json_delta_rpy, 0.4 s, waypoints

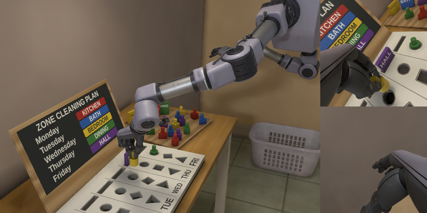R 482 -303 211, 52 -44 -74, 82 1 57, 96, tips 15 -12 123, 26 105 124, 5 106 125, -16 106 122, -40 102 103. L 349 686 119, 3 -2 -100, -93 36 -3, 7, tips 15 -36 124, 22 -59 125, 5 -58 125, -12 -42 56, -28 -40 51. Base. Camera -325 1542 745, 51 -77 -38, -83 -55 0

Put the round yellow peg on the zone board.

{"right": {"position": {"x": 0.4, "y": -0.6, "z": 0.3}}, "left": {"position": {"x": -7.7, "y": 18.9, "z": -34.0}, "rotation": {"roll": 0.1, "pitch": 0.1, "yaw": 1.3}, "grip": 0.00, "thumb": {"thumb_x": 2.1, "thumb_y": -18.6, "thumb_z": -7.1}, "index": {"index_x": -1.0, "index_y": 10.1, "index_z": -3.5}, "middle": {"middle_x": 0.0, "middle_y": 8.3, "middle_z": -3.8}, "ring": {"ring_x": 0.1, "ring_y": 0.0, "ring_z": -0.1}, "little": {"little_x": 0.3, "little_y": 0.3, "little_z": 0.4}}, "base": {"forward": 0.0, "left": 0.2, "turn_left": 0.0}}
